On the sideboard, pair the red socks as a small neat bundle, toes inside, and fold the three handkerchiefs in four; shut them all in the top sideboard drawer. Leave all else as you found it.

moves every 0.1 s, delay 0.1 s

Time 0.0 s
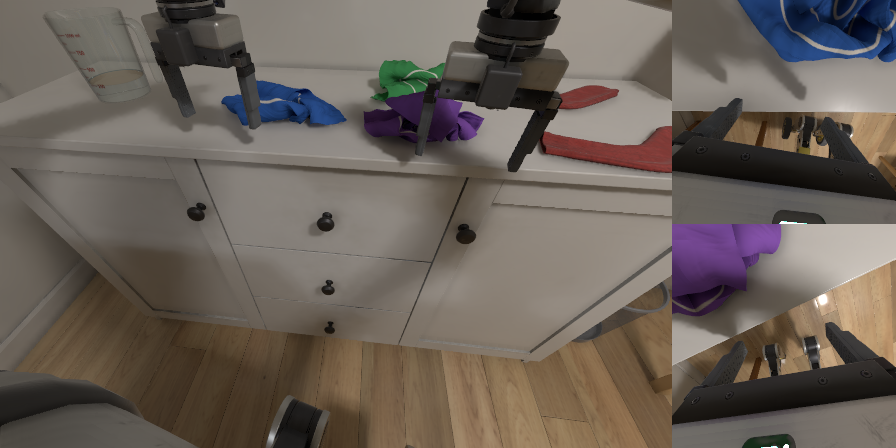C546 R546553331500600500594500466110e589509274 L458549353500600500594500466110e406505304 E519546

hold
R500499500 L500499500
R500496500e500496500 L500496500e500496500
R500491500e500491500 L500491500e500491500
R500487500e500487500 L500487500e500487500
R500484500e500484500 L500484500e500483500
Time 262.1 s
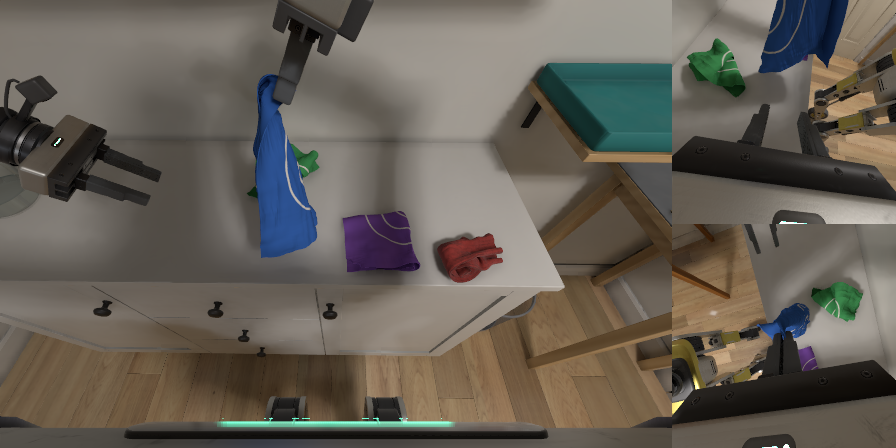C554 R487543324458591503507500600002e578504300 L429581325579561501501500400040e374533255 E500554

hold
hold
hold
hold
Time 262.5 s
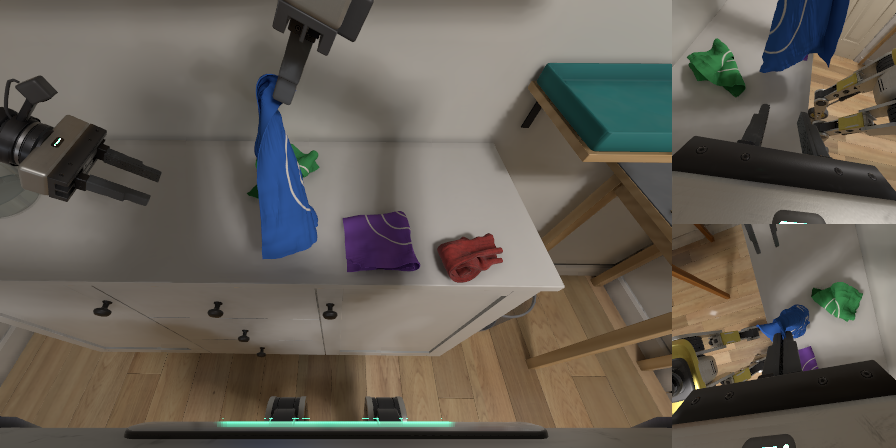C554 R487543324458591503507500600002e578504300 L429581325579561501501500400040e374533255 E500554

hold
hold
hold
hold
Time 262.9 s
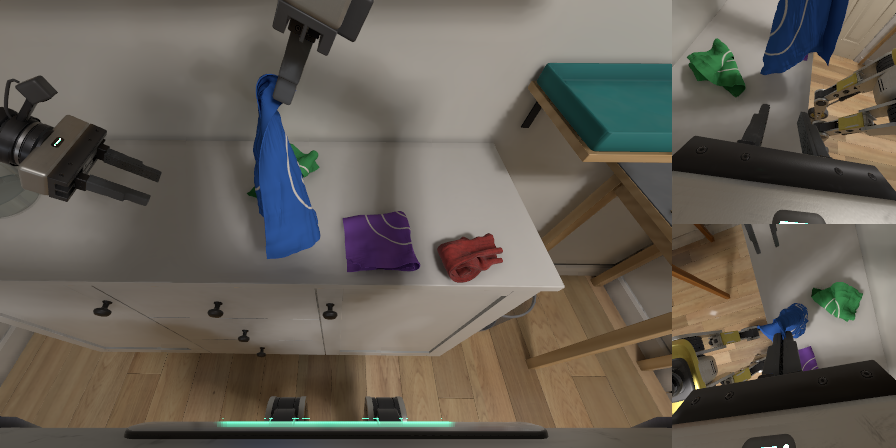C554 R487543324458591503507500600002e578504300 L429581325579561501501500400040e374533255 E500554

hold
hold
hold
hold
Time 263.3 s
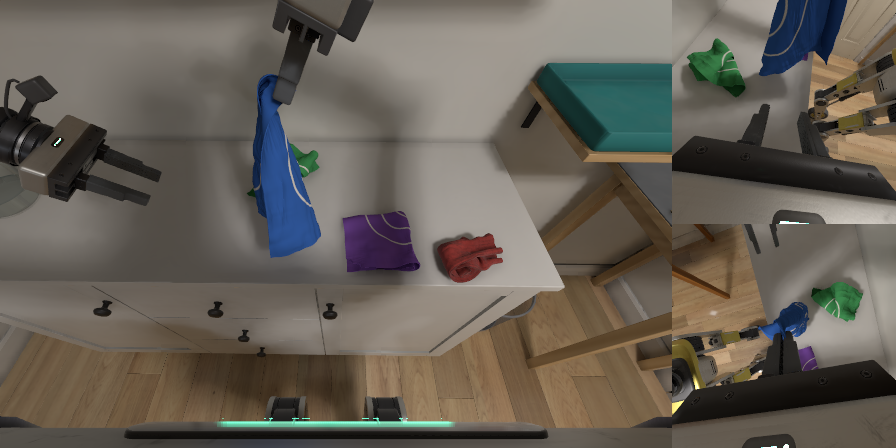C554 R487543324458591503507500600002e578504300 L429581325579561501501500400040e374533255 E500554

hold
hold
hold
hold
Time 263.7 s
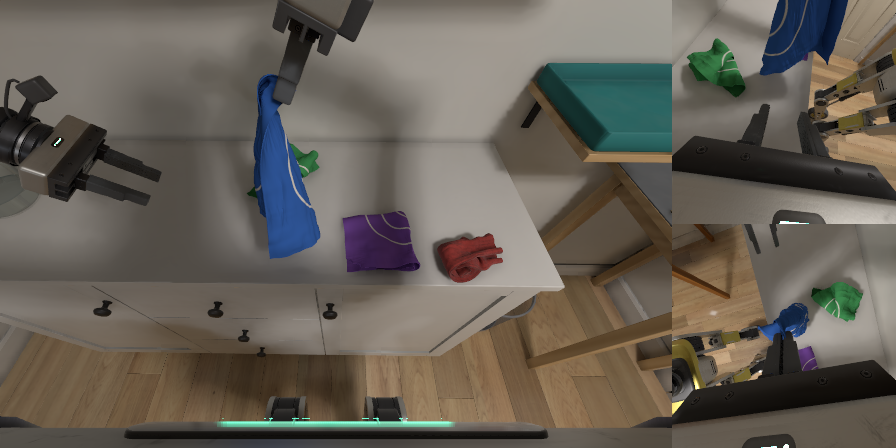C554 R487543324458591503507500600002e578504300 L429581325579561501501500400040e374533255 E500554

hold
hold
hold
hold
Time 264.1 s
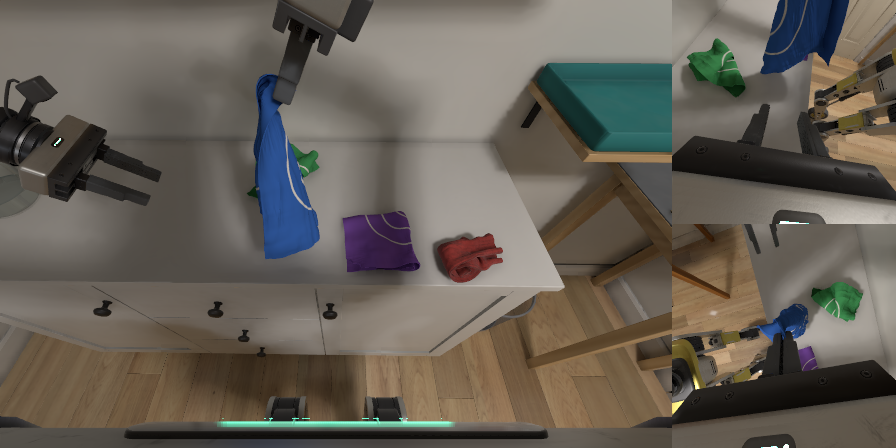C554 R487543324458591503507500600002e578504300 L429581325579561501501500400040e374533255 E500554

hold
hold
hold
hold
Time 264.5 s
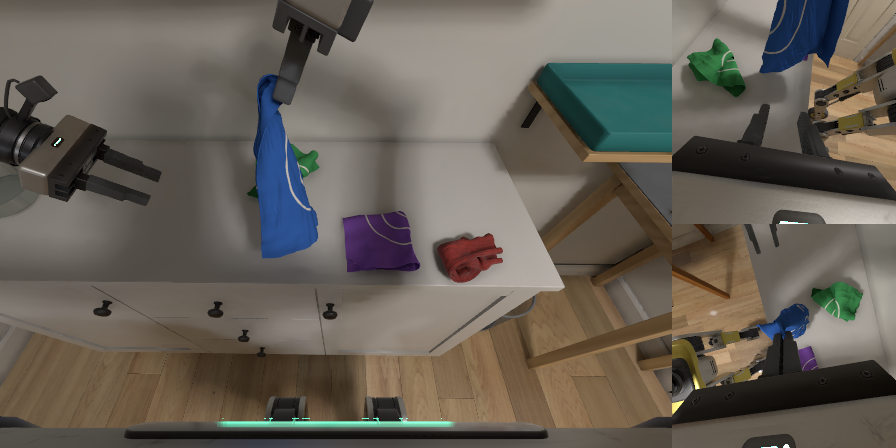C554 R487543324458591503507500600002e578504300 L429581325579561501501500400040e374533255 E500554

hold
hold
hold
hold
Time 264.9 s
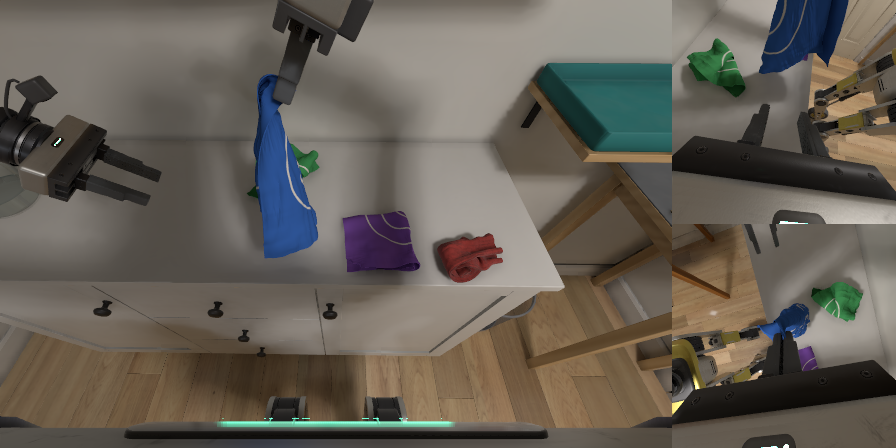C554 R487543324458591503507500600002e578504300 L429581325579561501501500400040e374533255 E500554

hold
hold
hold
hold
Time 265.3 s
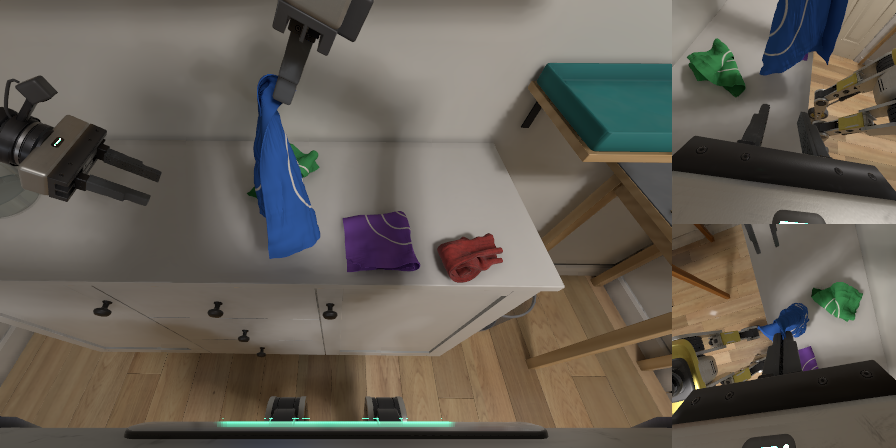C554 R487543324458591503507500600002e578504300 L429581325579561501501500400040e374533255 E500554

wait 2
L513502492498496498500
L526505483497492497500
L531505479497491496500
L531504480496491495500
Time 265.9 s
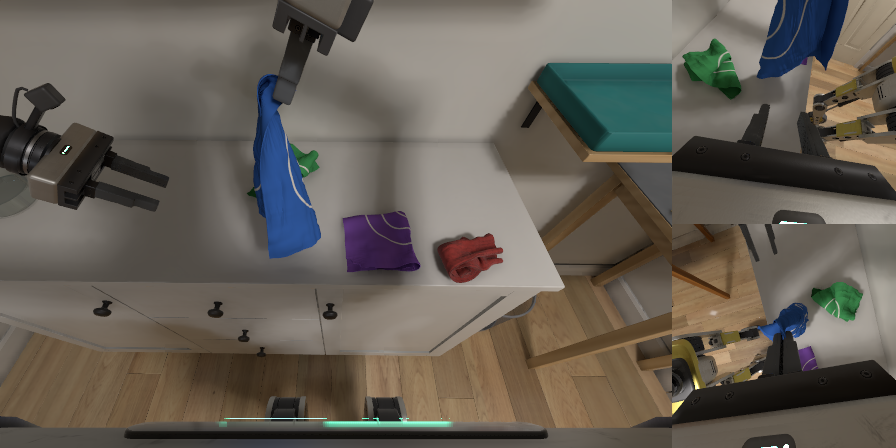C554 R487543324458591503507500600002e578504300 L435582322580560504507498400040e373533252 E500554

L531505481496491495500
L531505480496491495500
L531505480496491495500
L531504480496490495500
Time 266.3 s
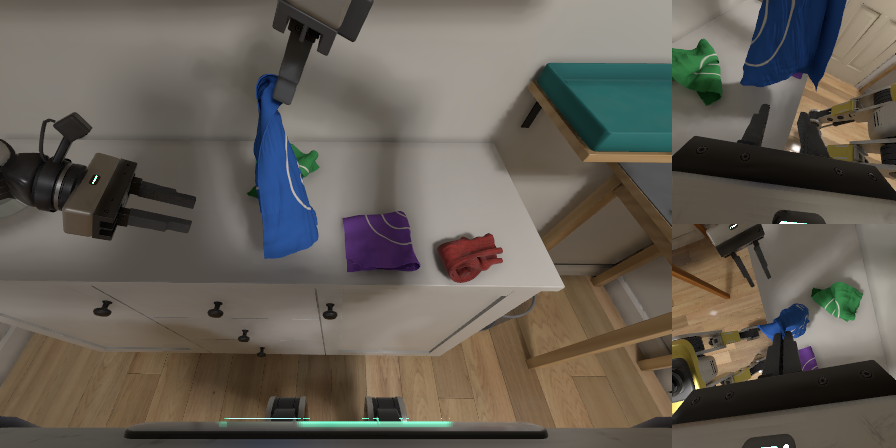C554 R487543324458591503507500600002e578504300 L448585313583554512520491402040e372532246 E500554

L531505480496490495500
L531505481497491496500
L531505481497491496500
L530505482497492495500
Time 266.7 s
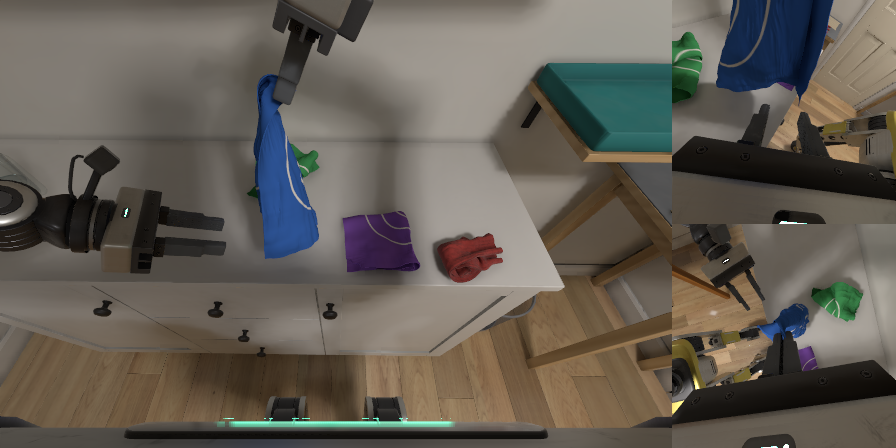C554 R487543324458591503507500600002e578504300 L461587305584550521533484407040e371532243 E500554

L525506490498495497500
L519507500499498499497e503506519
L516508505
L515509506500500500496
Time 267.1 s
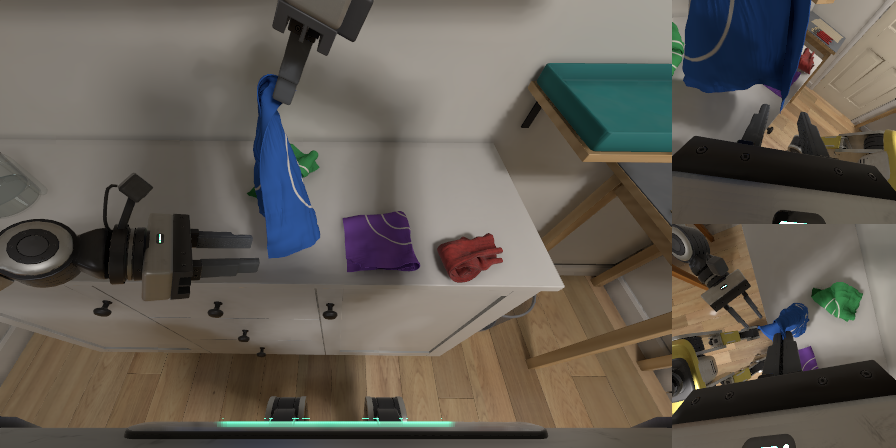C554 R487543324458591503507500600002e578504300 L472589300584547526539479410040e372535247 E500554

L515509505
L514508505
L508505503
L503502501
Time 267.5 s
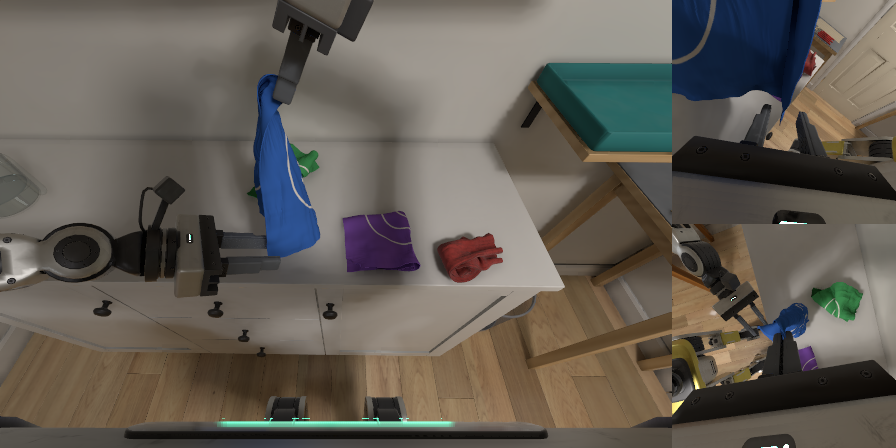C554 R487543324458591503507500600002e578504300 L479593303585546526539479410036e375537257 E500554

L500500500
hold
hold
L500500500500500500464
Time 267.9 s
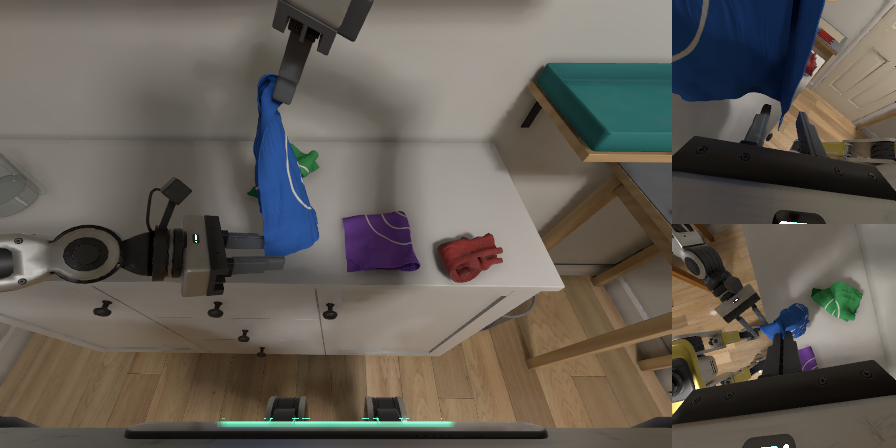C554 R487543324458591503507500600002e578504300 L480593303584547526539479410036e375537258 E500554

hold
hold
hold
hold
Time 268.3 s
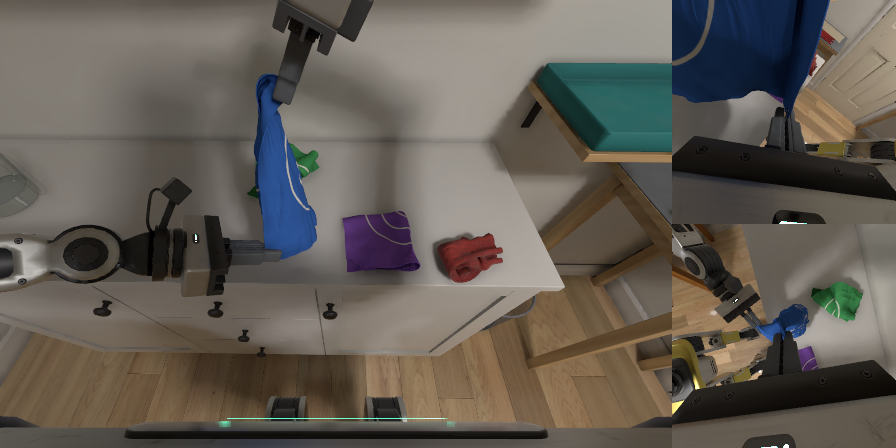C554 R487543324458591503507500600002e578504300 L480593303584547526539479410002e375537258 E500554

hold
hold
hold
hold
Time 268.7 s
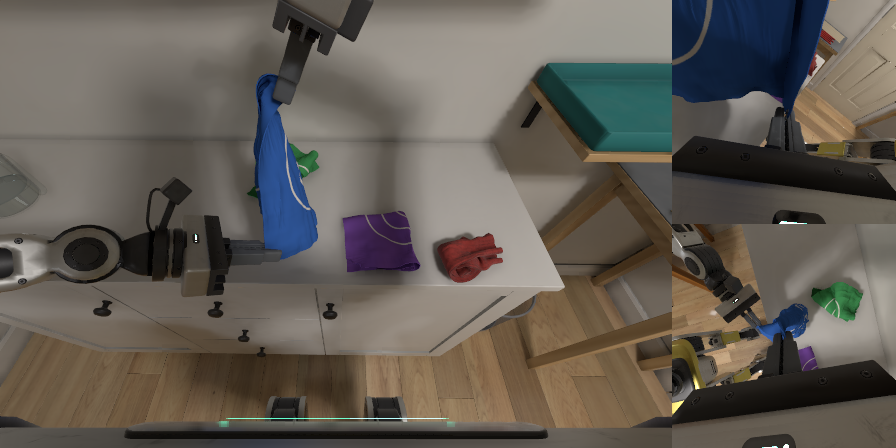C554 R487543324458591503507500600002e578504300 L480593303584547526539479410002e375537258 E500554

R501501498500500501500 L495499501501503506500
R502503497500500502500 L490497502501506511500
R502504497500500503500 L488497503501507514500
R502504497 L487498503501508514500
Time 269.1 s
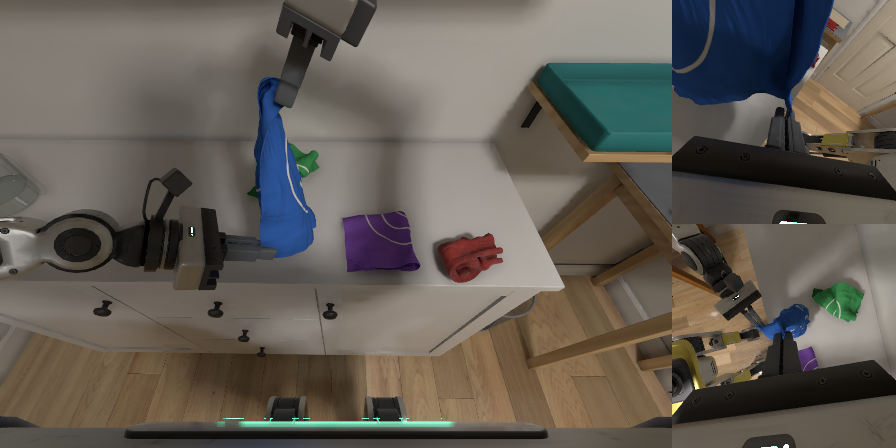C554 R487543323456590503507500600002e579504300 L477593303581555522536484408002e375534259 E500554

R502503497500500502500 L487498503502508514500
R502503496500500503500e506501498 L487497503502507513500
R502504496 L488496503501507513500
R502504496500500502500 L488497503501507514500
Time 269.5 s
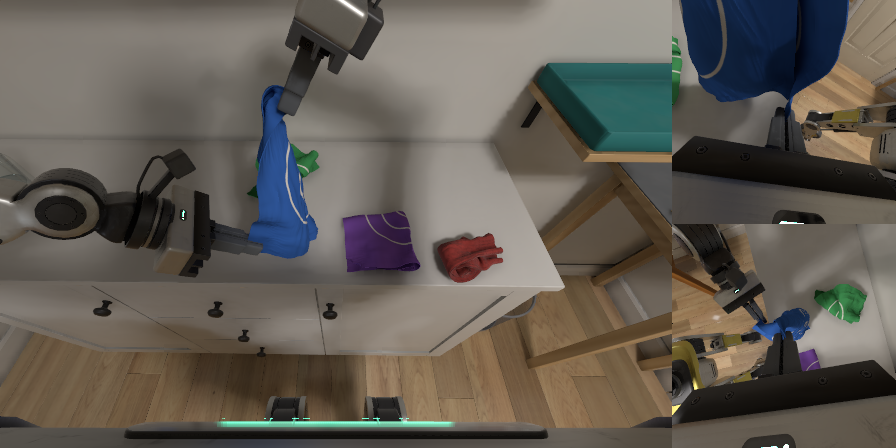C554 R488545322453588503507500600002e582506299 L471591305570569516528493404002e375530259 E500554

R502504497500500502500 L488497503502507514500
R502503497500500503500 L487496503502507513500
R502504496 L486493502500506512500
R502505494500501502500 L484489503499505510500
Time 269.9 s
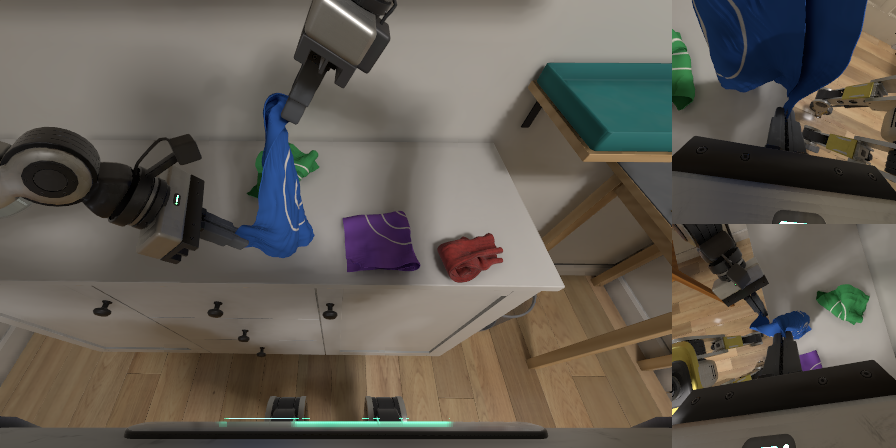C554 R489546320450586503507500600002e585507299 L466590306556582511519500402002e376527262 E500554

R503506494500502503500 L483486504499504509500
R503506494 L483486504499503509500
R503506494501501502500 L483486504499503509500
R502505494501501502500 L483486504499503509500
